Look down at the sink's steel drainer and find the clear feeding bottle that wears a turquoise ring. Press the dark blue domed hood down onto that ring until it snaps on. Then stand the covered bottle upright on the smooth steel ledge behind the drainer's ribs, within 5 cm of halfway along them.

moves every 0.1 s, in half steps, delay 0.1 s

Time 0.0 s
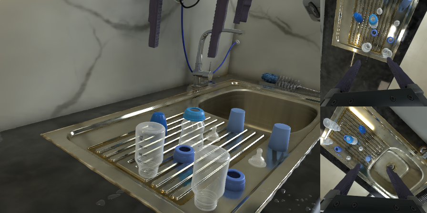C519 R554504437490599493511509599080e608458466 L510514354497600507595505468080e548469309

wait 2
L496502497502498500500
L493502494504496499500
L488506491508492500500
L482508488511488498500e509522496
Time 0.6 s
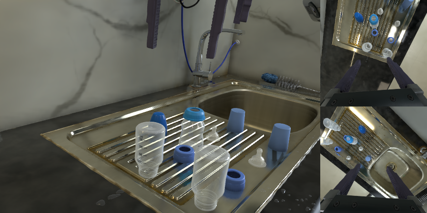C519 R554504437490599493511509599080e608458466 L509515353497599510595506471080e549470308

L479514485513486499500e509532498
L477520485517486497500e510540500
L478528487519484496500e512542501
L478534495522484494500e509544506
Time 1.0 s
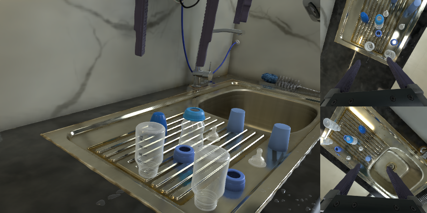C519 R554504437490599493511509599080e608458466 L504519350498598521598506481080e550477308

L479542504524486493500e505550513
L480548516526490493500e501558523
L483554531526492491500e497560532
L488556549527496489500e493558542
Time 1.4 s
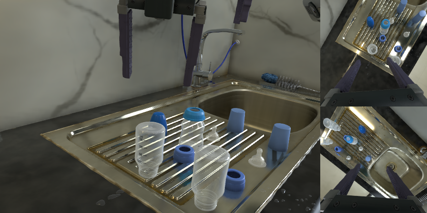C519 R554504437490599493511509599080e608458466 L500530354502592540600502490080e551487312

L491556563527500489500e488554549
L494550578526506491500e484548556
L497544591524510491500e481542563
L499534602522514492500e479534571
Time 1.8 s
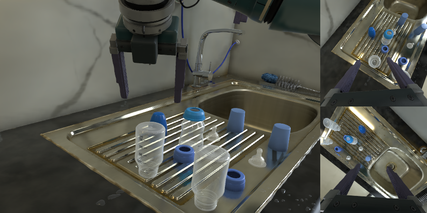C519 R554504437490599493511508599080e608458466 L500538367510584553599497487080e547497324

L501526604519516496500
L504516605519518498500
L506508599515518499500
L507502591512518501500
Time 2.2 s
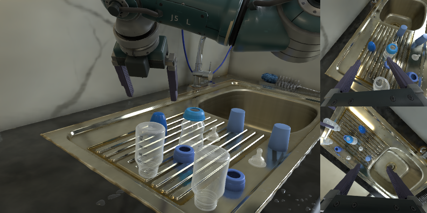C519 R554504437490599493511508599080e608458466 L501542388519577561597497474080e543500337

L507496581510518502500
L509494565508516502500
L506494550505512503500
L505494536504508503500
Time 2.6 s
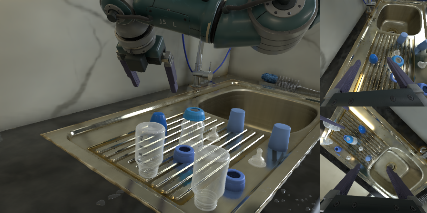C519 R554504437490599493511508599080e608458466 L502542402525573563593499463080e540500347

L502496521
hold
hold
hold
R500506500 L500506500
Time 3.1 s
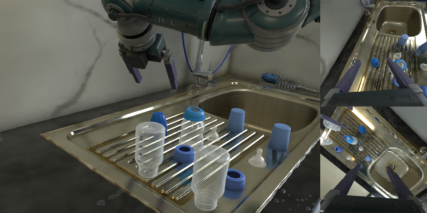C519 R554504437490599493511509599080e608458466 L502541404526573563592500462080e539499349

R500518500e500518500 L500520500e500518500
R500536500e500536500 L500538500e500534502
R500552500e500548500 L500550498e500546502
R500552500e500548502 L500550500e500544502
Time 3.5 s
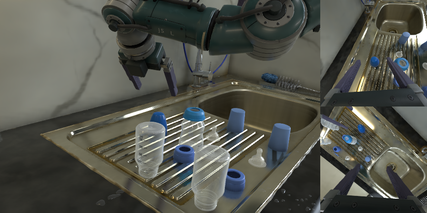C519 R554511437490599492511509599080e608464466 L502547404526573563592500462080e539505349

R500546500e500544500 L500546500e500542500
R500540500e500540500 L502542500e500540500
R500536500e500538500 L500536500e498538500
R500526500e500532498 L500526500e498538500
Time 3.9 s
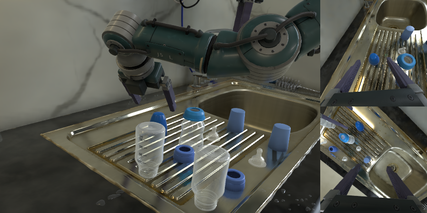C519 R554520437490599492511509599080e608473467 L502556404526573563592500462080e540513349

Le496522499
hold
hold
hold
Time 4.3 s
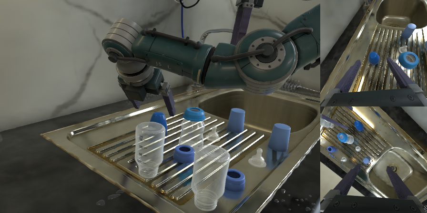C519 R554521437490599493511509599080e608475466 L502557404526573563592500462080e539516349

hold
L501510504500500500497
L504522511
L508540520
L511554527500500498497
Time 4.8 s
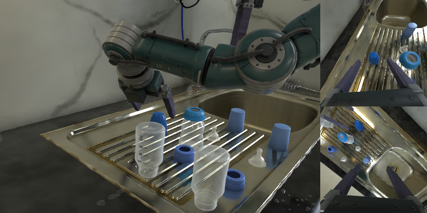C519 R554521437490599493511509599080e608475466 L503562406526573563592500462077e540517350

L512554531
L511544533500500500497
L509530526
L507522518500500502497
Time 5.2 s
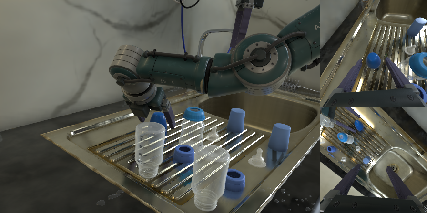C519 R554521437490599493511509599080e608475466 L505570412527573563592499462071e541518355

L504512509
L501504504500500500497
hold
L500500500500500500497
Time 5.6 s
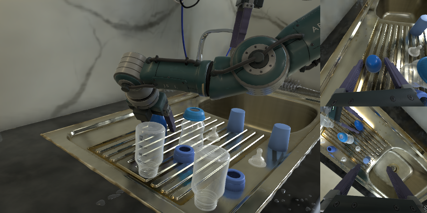C519 R554521437490599493511509599080e608475466 L506572414526573563592500462065e541518356

hold
L500500500500500500497
hold
L500500500500500500497
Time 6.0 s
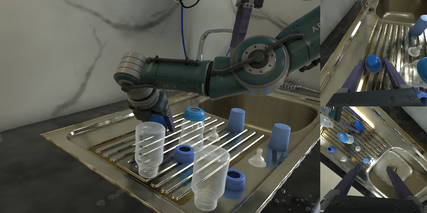C519 R554521437490599493511509599080e608475466 L506572414526573563592500462059e541519356

hold
L500500500500500500497
hold
L500500500500500500497
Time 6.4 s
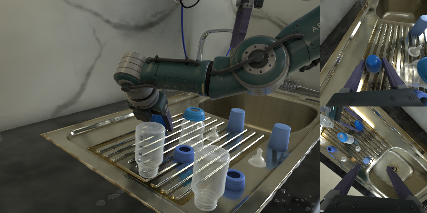C519 R554521437490599493511509599080e608475466 L506572414526573563592500462053e541519356

hold
L500500500500500500497
hold
L500500500498500500497
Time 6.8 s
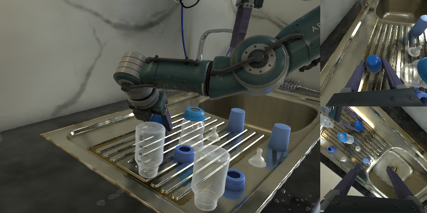C519 R554521437490599493511509599080e608475466 L506572414526573563592500461049e541519356

hold
L500500500500500500497
hold
L500500500500500500497
hold
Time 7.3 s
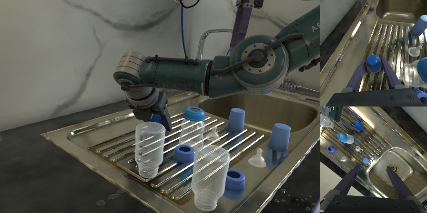C519 R554521437490599493511509599080e608475466 L506572414526573563592500462046e541518356

L500492500500500500497
L500478498
L505454495500500500497
L510428490
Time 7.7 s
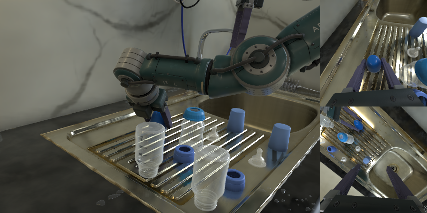C519 R554521437490599493511509599080e608475466 L506568413526573563592500462046e542519355

L517410485500498500500
L520406482500496500497
L522418482500490498500
L517442485502482498500
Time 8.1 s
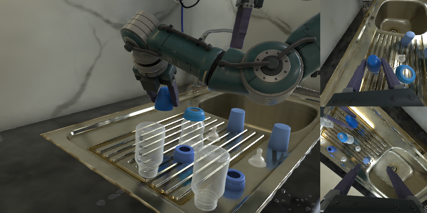C519 R554521437490599492511509599080e608475466 L510549410522574564594500467045e543520347

L515466487502472498500
L513486488500466498500
L508496489500462498500
L508500489500460498500
